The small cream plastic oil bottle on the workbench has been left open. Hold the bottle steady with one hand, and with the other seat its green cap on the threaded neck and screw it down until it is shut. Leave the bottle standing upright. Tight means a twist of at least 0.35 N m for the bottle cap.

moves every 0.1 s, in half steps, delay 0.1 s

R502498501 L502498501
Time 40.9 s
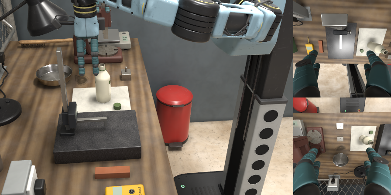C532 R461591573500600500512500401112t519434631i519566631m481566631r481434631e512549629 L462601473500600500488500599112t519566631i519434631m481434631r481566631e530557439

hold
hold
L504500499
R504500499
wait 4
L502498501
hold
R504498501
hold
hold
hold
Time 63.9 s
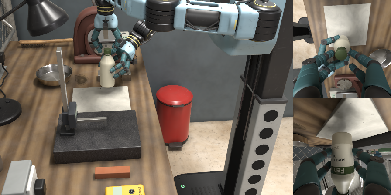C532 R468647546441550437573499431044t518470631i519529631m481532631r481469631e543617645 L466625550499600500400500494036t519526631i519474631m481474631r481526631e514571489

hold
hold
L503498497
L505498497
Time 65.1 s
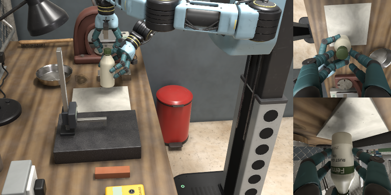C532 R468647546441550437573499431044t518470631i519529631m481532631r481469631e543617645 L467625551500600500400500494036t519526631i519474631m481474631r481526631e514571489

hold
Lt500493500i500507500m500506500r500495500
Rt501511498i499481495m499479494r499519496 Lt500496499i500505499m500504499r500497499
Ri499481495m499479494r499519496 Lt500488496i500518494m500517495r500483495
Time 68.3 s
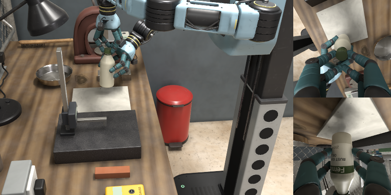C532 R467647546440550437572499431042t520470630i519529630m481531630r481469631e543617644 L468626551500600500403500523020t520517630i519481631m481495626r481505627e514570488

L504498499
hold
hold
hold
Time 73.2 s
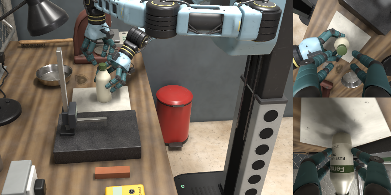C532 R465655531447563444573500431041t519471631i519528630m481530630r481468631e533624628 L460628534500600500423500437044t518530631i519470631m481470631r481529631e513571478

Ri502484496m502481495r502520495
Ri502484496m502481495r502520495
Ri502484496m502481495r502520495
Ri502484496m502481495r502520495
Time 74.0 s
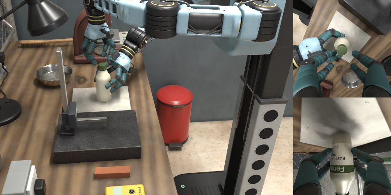C532 R465655531447563444573501431042t519470630i519528630m481531630r481468631e533624628 L460628534500600500423500437044t518530631i519470631m481470631r481529631e513571478

Rt500496500i500504500m500504500r500496500
Rt500494500i500508500m500506500r500494500
Rt500494500r500494500
Ri500505501m500503501r500498501
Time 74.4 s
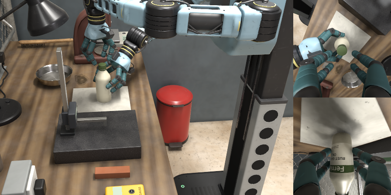C532 R465655531447563444573501431051t519466631i519533630m481535630r481464631e533624628 L460628534500600500423500437044t518530631i519470631m481470631r481529631e513571478

hold
R501500498495500505500
R501502496490498511500r500501500
R501504496483498516500
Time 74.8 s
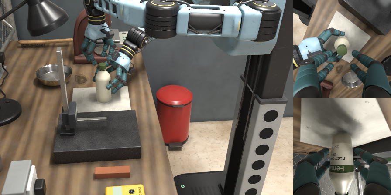C532 R465655531446563444573501431059t519462631i519538631m481538631r481462631e533624628 L460628534500600500423500437044t518530631i519470631m481470631r481529631e513571478

R499502496481498517500
R501502498483500514500
hold
hold
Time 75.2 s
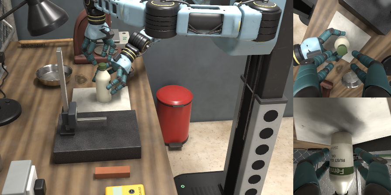C532 R465655531442553438573500432060t519462631i519538631m481538631r481462631e537626629 L461628534500600500423500437044t518530631i519470631m481470631r481529631e513571478

hold
R501498498
hold
hold
hold
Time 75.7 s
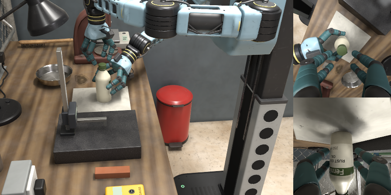C532 R465655530441550437573500432060t519462631i519538631m481538631r481462631e539627629 L460628534500600500423500437044t518530631i519470631m481470631r481529631e513571478

R502500500t500505501i500495500m500495500r500505500 L503504497t500498500i500501500m500501500
R502500501 L504512499500502502500t500493498i500509498m500510498r500491498
Rt500505500i500495500m500495500r500505500 L506520499500506502500t500496500i500504500m500504500r500497500
Rt499500500i500495500m500495500r500505500 L506524499t500493498i500511498m500511498r500490498
Ri500495500m500495500r500505500 L506522499502506500500t500501501i500499501m500499501r500501501
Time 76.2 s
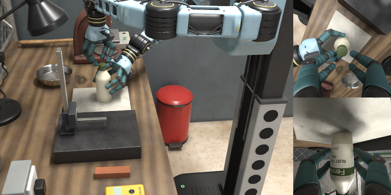C532 R464655531441550437573500432051t519466631i519534631m481534631r481466631e539627630 L461630534500600500422499438035t518526630i519475630m481476630r481525630e513572478

Rt500501500i500499500m500499500r500501500 L504516499i500498501m500497501
Rt500506499i500492498m500492498r500508498
Rt500512498i500485497m500485497r500517497 L502504500500502500500t500501500
Rt500514497i500479494m500479494r500522494
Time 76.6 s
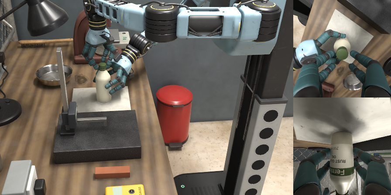C532 R464655531441551437573500432049t519467631i519532631m481532631r481467631e539627630 L461633534500600500420500440035t518526631i519475631m481475631r481525631e513574478

Rm500480495
Ri500479495r500520495
Rm500480495r500519495
Lt500495500i500505500m500506500r500495500
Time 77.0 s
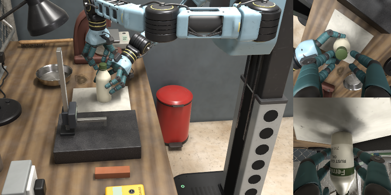C532 R464655531441551437573500432046t519469630i519531631m481530631r481470631e539627630 L461633534500600500420500440036t518526631i519474631m481474631r481526631e513574478

L504498499
Lt500495500i500505500m500506500r500495500
Lt500495500i500505500m500506500r500495500
L504498499t500495500i500501500m500506500r500495500
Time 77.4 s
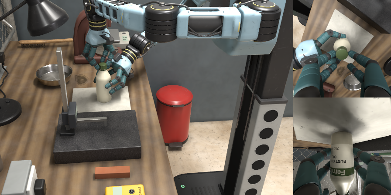C532 R464655531441551437573500432046t519469630i519531631m481530631r481470631e539627630 L461633534500600500420500440026t518521631i519479631m481480631r481521631e513574478

Lt501500500m500506500r500495500
Lt500501500m500506500r500495501
Lm500506500r500495501
Lm500506500r500495500
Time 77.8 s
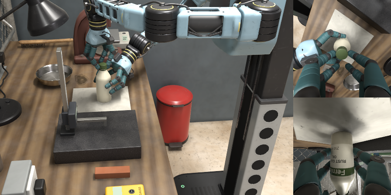C532 R465655531441551437573500432046t519469630i519531631m481530631r481470631e539627630 L461633534500600500420500440026t519520631i519478632m481487631r481515631e513574478

Lm500506500r500494500
Lm500506500r500494500
Lr500494500
Lt500495499i500508498m500507497r500493497
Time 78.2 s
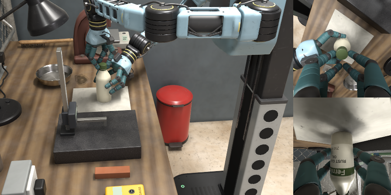C532 R464655531441551437573500432046t519469630i519531631m481530631r481470631e539627630 L461633534500600500420500440026t519521631i519478632m481493631r481509632e513574478

Lt500484494i500524491m500520488r500479488
Lt500476489i500536481m500532476r500468477
Lt500474486i500539476m500535471r500465472
Lt500474487i500539476m500535472
hold
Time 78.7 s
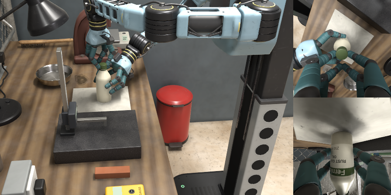C532 R464655531441551437573500432046t519469630i519531631m481530631r481470631e539627630 L461633534500600500420500440020t518517630i519481631m481496630r481506630e513574478

Lt500475488
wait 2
L506498501500518500500
L509498502500538500500
L511498504500550500500
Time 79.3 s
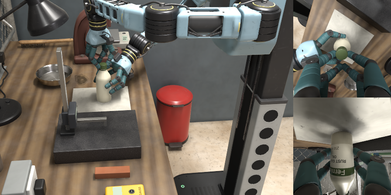C532 R464655531441550437573500432046t519469630i519531631m481530631r481470631e539627630 L461633534500600500417500444020t518517630i519481631m481496630r481506630e513574478

L511498504500550500500
L509498502500536500500
hold
hold
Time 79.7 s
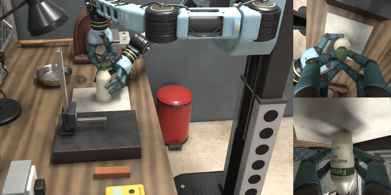C532 R464655531441551437573500431045t519469630i519531631m481531631r481470631e539627630 L462633535500600500406500465020t519517630i519481631m481496630r481506630e513574477

L503498497500506502500
hold
hold
hold
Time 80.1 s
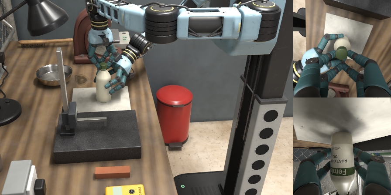C532 R464655531440551438572500431045t519470630i519531631m481531631r481470631e539627629 L463633535500600501406500467020t520517630i519481631m481496630r481506630e513574477

L504498499500512500500
L504498499500520500500
L504498499500520500500
L504498499
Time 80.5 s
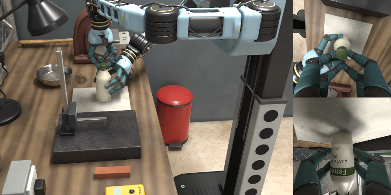C532 R464655531440551438572500431045t519470630i519531631m481531631r481470631e539627629 L463633535500600501404500472020t520517630i519481631m481496630r481506630e513574477

hold
hold
Lt499476488i501540475
hold
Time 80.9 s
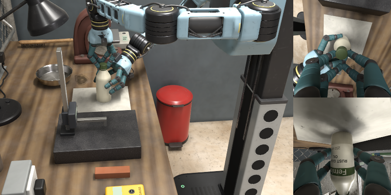C532 R464655531440551438572500431045t519470630i519531631m481531631r481470631e539627629 L463633535500600501403500475020t520517630i519481631m481496630r481506630e513575477

Rt500508499i501484496m501484496r501514497 Lt499481492i501532483m500527481r500472481
Rt500503500i500494499m500495499r500505499 Lt499493498i500512496m500510495r500490495
Rt500499500i500501500m500501500r500499500 Lt500501500i500499500m500499500r500501500
Rt500497500i500503500m500503500r500497500 Lt500503500i500497500m500497500r500503500
Rt500495500i500505500m500504500r500495500 Lt500505500i500496500m500495500r500505500
Rt500484500i500516500m500516500r500483500 Lt499517500i500485499m500476500r500522500
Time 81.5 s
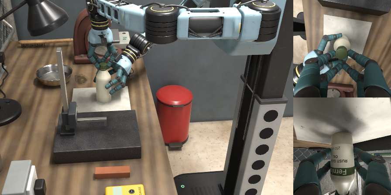C532 R465655531441551437573500431049t519468630i519533631m481533631r481468631e539627629 L463633535500600501403500476025t520519630i519478631m481494631r481508631e513575477

Ri500513500m500514500 Li500488499
Rt500491501m500510500r500490500 Lt499509501i500495500m500482500r500517500
Lt499499501
Rm500501500
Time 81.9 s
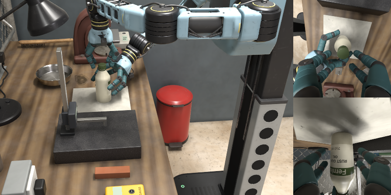C532 R465655531441551437573500432077t519453631i519546631m481546631r481453631e539627630 L463633535500600501403500476051t519535631i519467631m481473631r481528631e513575477

R502498500 Li500501500
R507496503 L504490499m500499500
R512492509 L503478497
R523486521e504494509 L506456492e501474496
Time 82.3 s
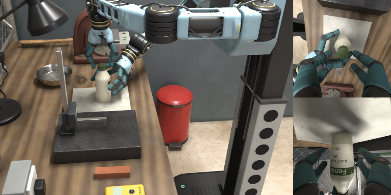C532 R465655531441550437573500432078t519453631i519547631m481547631r481453631e539627630 L463633535500600501403500476047t519532631i519469631m481470631r481531631e513574477

R534480531e517484539 L511436485
R544470541 L520418471
R551462550 L530412452
R553454551 L541418431
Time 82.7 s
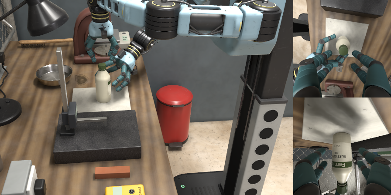C532 R469652535441551437573500432078t519453631i519547631m481547631r481453631e542625635 L464624533499600501403500476047t519531631i519469631m481469631r481531631e514570474

R550450548 L551432418
R544450541 L550452416
R536454533 L546468424
R526464525 L535482440
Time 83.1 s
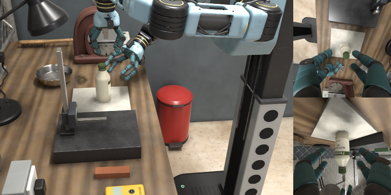C532 R476645544441550437573500432078t519453631i519547631m481547631r481453631e547619645 L471613522499600501403499476046t519531631i519469631m481469631r481531631e517565460

R518476516 L525490459
R511486510 L517496476
hold
R504496501 L505498495
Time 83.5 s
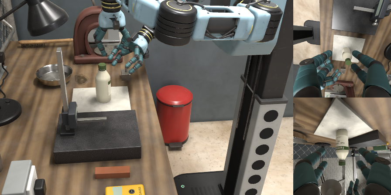C532 R480640547441551437573500432078t519453631i519547631m481547631r481453631e548615649 L475611514499600501403499476046t519531631i519469631m481469631r481531631e520565452

hold
hold
hold
hold
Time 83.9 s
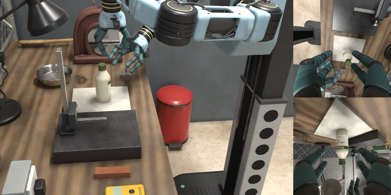C532 R480640547441550437573500432078t519453631i519547631m481547631r481453631e549615649 L475611514500600501403500476046t519531631i519469631m481469631r481531631e520565452

hold
hold
hold
hold
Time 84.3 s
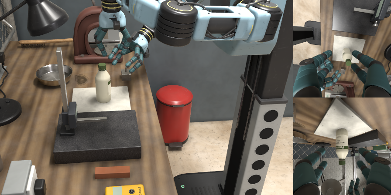C532 R480640547441550437573500432078t519453631i519547631m481547631r481453631e549615649 L475611514500600501403500476046t519531631i519469631m481469631r481531631e520565452

done
